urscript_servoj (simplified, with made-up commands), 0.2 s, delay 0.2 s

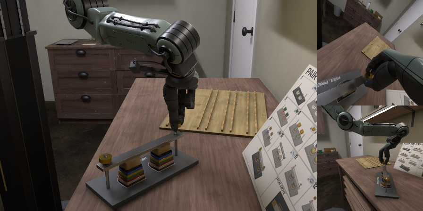R joints 30 34 53 30 -109 -122, 563 -181 120, 0 0 -100, -11 99 0, 21, tips 20 36 149, 31 75 150, 8 76 150, -14 52 67. Torso joints 826. Base. Camera 737 -925 452, -27 90 -35, 96 28 -2
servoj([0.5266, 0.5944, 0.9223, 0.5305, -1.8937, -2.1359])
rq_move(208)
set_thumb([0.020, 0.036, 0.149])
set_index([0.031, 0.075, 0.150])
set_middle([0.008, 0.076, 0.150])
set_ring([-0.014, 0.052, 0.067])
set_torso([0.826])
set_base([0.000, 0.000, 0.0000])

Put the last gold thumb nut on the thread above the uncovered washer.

servoj([0.5266, 0.6011, 0.8849, 0.5255, -1.8674, -2.1519])
rq_move(241)
set_thumb([0.021, 0.048, 0.145])
set_index([0.030, 0.069, 0.148])
set_middle([0.007, 0.069, 0.148])
set_base([0.000, 0.000, 0.0002])
